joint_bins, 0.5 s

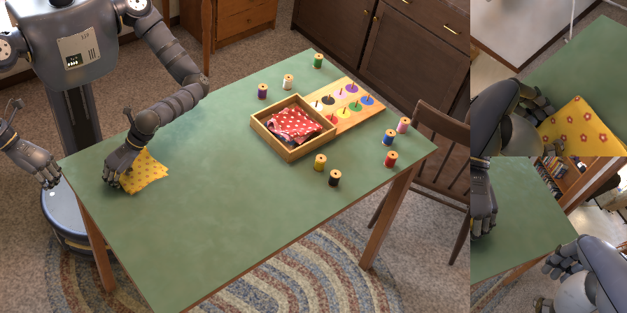R joints 45 74 -29 123 84 -69 8, 472 -275 172, 7 5 -100, 81 57 9, 29, tips 15 25 124, 21 69 125, 4 69 125, -13 70 121, -27 72 110. L joints 52 16 -59 97 71 -77 -26, 454 -65 15, 0 0 -100, 3 100 0, 35, tips 15 -24 124, 21 -73 125, 4 -74 125, -12 -72 122, -27 -74 109. Torso joints 643. Base. Camera 1472 -431 1310, -51 41 -75, 59 81 4

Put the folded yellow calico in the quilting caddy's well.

128 128 128 128 128 128 128 78 128 128 128 128 128 128 128 128 128 128 128 128 128 128 128 128 130 129 129 129 128 127 0 129 112 121 128 140 125 128 136 126 128 133 128 128 132 128 128 128 128 128
